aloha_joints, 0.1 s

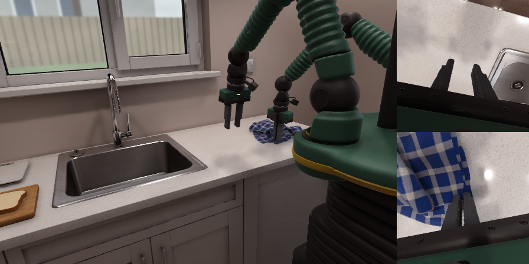R joints 0 48 24 99 -32 36 -56, 512 -51 926, 7 1 -100, -98 -16 -7, 7. L joints 6 13 -1 122 3 35 -10, 449 241 1063, 17 0 -99, 0 100 0, 35. Torso joints 722. Base. Camera -354 761 1339, 87 -40 -30, -43 -90 -5
[0.106, 0.227, -0.023, 2.136, 0.050, 0.609, -0.167, 0.32, -0.007, 0.835, 0.419, 1.725, -0.563, 0.628, -0.984, 0.06, 0.722, 0.000, 0.000, 0.000]

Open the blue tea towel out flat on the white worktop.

[0.105, 0.232, -0.023, 2.130, 0.050, 0.612, -0.165, 0.32, -0.009, 0.848, 0.415, 1.716, -0.565, 0.627, -0.985, 0.04, 0.721, 0.000, 0.000, 0.000]
